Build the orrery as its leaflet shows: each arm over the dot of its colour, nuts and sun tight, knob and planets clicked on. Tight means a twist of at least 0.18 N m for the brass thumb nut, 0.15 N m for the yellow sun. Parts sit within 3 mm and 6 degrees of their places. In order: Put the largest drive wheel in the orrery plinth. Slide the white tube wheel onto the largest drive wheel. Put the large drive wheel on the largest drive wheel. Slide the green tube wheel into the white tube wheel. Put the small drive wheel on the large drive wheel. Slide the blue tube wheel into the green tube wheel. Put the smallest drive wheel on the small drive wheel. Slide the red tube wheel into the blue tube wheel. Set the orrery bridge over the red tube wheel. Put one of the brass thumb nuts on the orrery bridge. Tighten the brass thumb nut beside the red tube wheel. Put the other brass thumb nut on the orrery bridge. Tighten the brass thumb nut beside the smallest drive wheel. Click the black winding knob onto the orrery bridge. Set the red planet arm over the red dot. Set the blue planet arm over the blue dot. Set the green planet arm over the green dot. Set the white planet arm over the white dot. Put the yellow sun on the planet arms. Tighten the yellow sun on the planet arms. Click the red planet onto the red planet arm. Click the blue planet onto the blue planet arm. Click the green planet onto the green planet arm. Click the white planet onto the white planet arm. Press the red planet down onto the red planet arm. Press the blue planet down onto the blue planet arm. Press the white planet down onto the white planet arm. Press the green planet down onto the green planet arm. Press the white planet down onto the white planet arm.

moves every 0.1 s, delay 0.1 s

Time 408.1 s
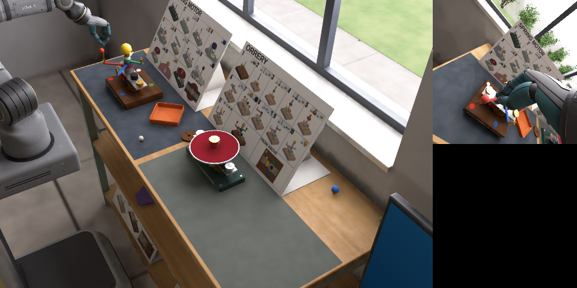C542 R403717621500600500588500547000t513535604i520542605m504541605e327665551

Ri499498499 B505453500
B506447500
B507441500
B508435500
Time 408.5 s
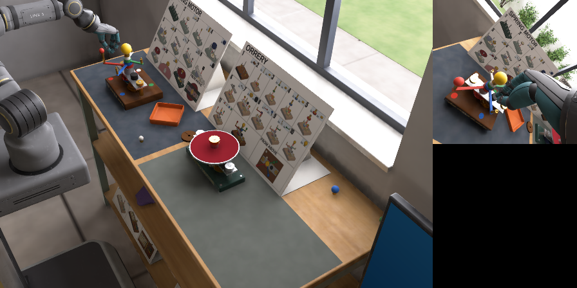C542 R414717607500600500588500547000t513535604i520541605m504541605e337665536

B508431500
B508427500
Rm501499500 B508425500
B509423500
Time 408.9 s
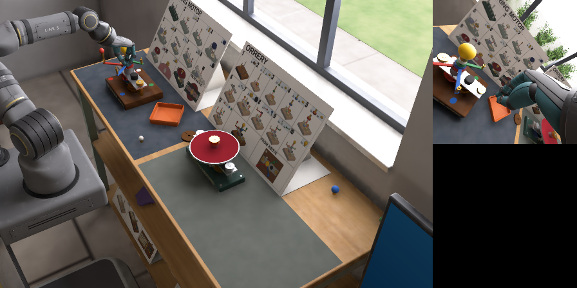C542 R430717585500600500588500547000t513535604i520541605m504541605e353665515

B509422500
Rm500499499 B509422501
B508423501
B508426500
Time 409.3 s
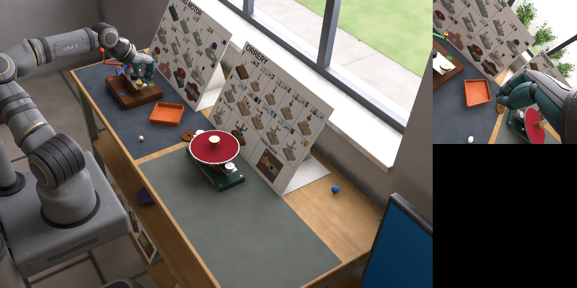C542 R449717560500600500588500547000t513535604i520541605m505541605e372665490

B508429500
B508433500
B507437500
B506443500
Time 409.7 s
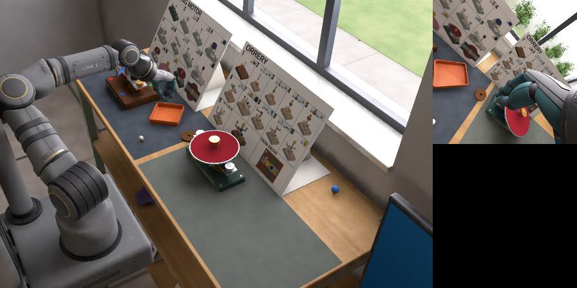C542 R466717537500600500588500547000t513535604i520541605m505541605e389666467

B506449500
Rm499500500 B505456500
B504463500
B503471500
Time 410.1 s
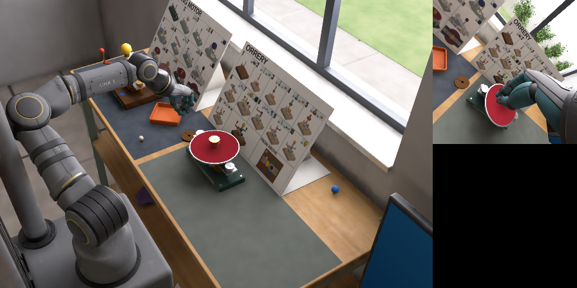C542 R478717520500600500588500547000t513535604i520541605m505541605e401666450

B502479500
B501488500
hold
hold
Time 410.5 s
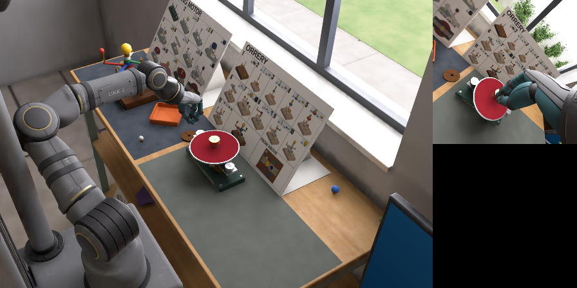C542 R484717512500600500588500547000t512535604i520541605m504541605e407666442

hold
hold
Rm501499499
hold
hold
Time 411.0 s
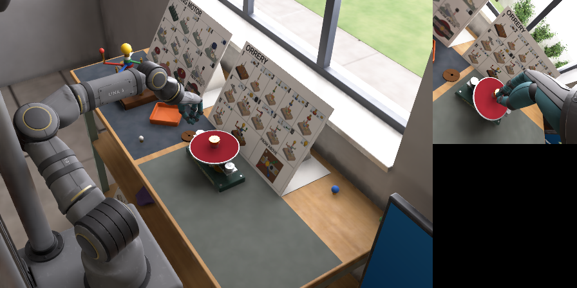C542 R484717513500600500588500547000t512535604i520541605m505541605e407666442

Rm500499500e502495498
Re509483494
Re516472489
Re523465486
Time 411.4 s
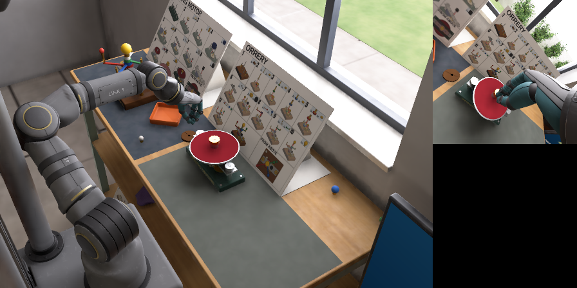C542 R484717513500600500588500547000t513535604i520541605m505541605e407664442

Re526466485
Re527468486
Re528472487
R501499499e528475487
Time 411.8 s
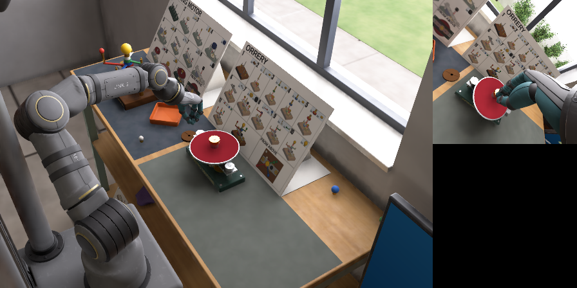C542 R484717513500600500588500547000t513535604i520541605m505541605e415653437

R500495493e521478484
R498489485t500502499e512481479
R495481471e505479466
R493476458e502478453
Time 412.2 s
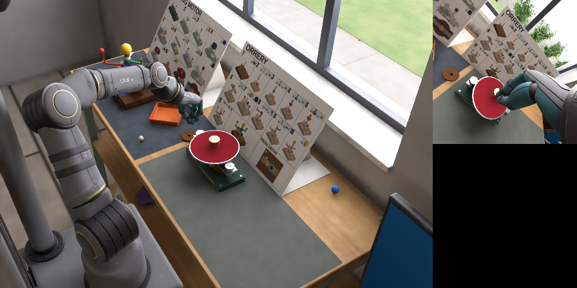C542 R484716511500600501588500547000t513535604i520541605m505541605e422646432

R492474447
R492475443
R492480448
R494486457
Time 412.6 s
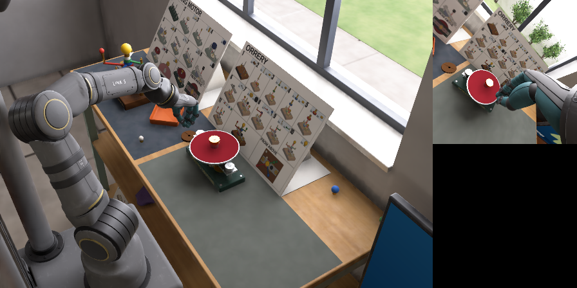C542 R481708497500600501588499547000t513535603i520541605m505541605e422639416

R496491472
hold
hold
R501499498
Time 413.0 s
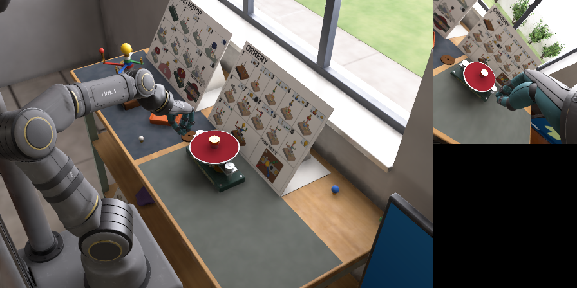C542 R479704486500600501588500547000t513535603i520541605m505541605e418639405

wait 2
R501499500
R503494503501499501500
R507486508504496503500
R515474514507494505500
